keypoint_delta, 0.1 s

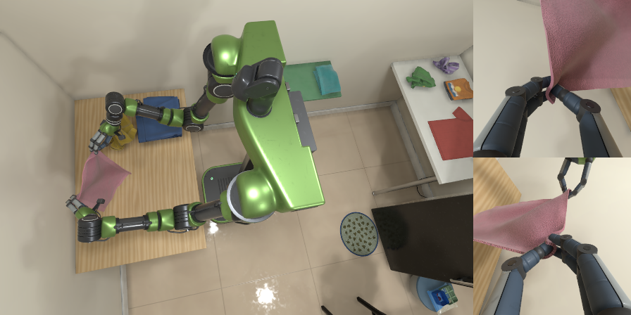R -527 1091 346, -54 28 -80, -16 -96 -23, 0, tips 0 -7 145, 12 3 146, -12 4 147. L -576 1089 125, -74 34 58, 27 94 -21, 0, tips 0 4 145, 12 -5 147, -12 -3 146. Base. Camera 1524, 8 95 29, 100 -9 0

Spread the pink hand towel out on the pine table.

R514502517488506511486498509t500531479i500476486m500473484 L476502519517498520518498521t500469479i500527484m500523486 B500500500
